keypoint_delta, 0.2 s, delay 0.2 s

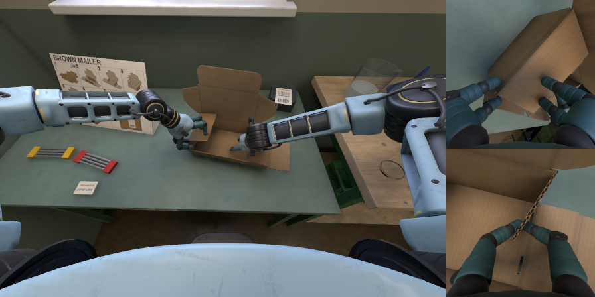R 103 562 383, 0 88 48, 100 -1 2, 0, tips 22 -3 130, 19 9 131, -19 68 128, -19 -68 125. L -99 496 371, 43 89 16, 73 -45 50, 56, tips 19 36 119, 19 -36 118, -19 -38 120, -19 36 118. Base. Head 0 57. Camera 582, 0 84 54, 100 0 0

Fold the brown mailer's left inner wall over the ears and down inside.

R504513499493499499493500500t497523484i500461469m500496502r500502500 L484508537522495444534481433t500500500i500501500m500500499r500504504 B500500500 E500500
